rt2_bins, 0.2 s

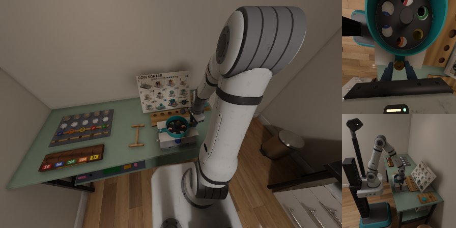R 398 -61 144, 0 1 -100, 96 27 0, 32. Base. Camera -1 139 748, 63 -9 -77, -14 -99 0

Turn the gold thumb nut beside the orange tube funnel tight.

0 128 128 129 128 128 214 180 128 128 128
